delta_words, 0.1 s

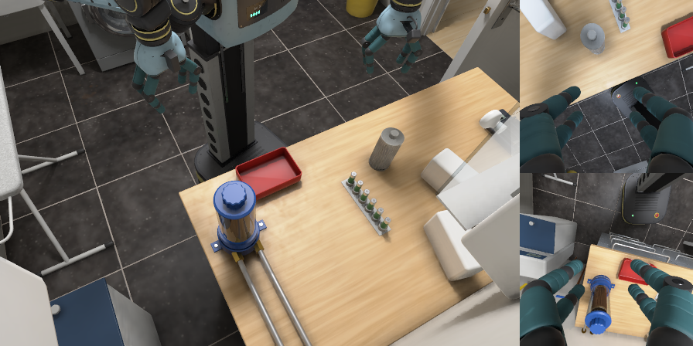R -172 528 504, 0 100 0, 75 0 67, 58, tips 19 -37 131, 19 38 131, -19 38 131, -19 -38 131. L 294 580 646, 0 99 -14, -100 -1 -5, 64, tips 19 40 131, 19 -40 131, -19 -40 131, -19 40 131. Base. Camera 830, 0 86 52, 100 -1 0

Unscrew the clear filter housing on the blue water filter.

R right 0 tipaway 0 close 10t500506499i500491499m500491499r500509499 L right 5 up 1 cw 2 open 8t500505500i500495500m500495500r500505500
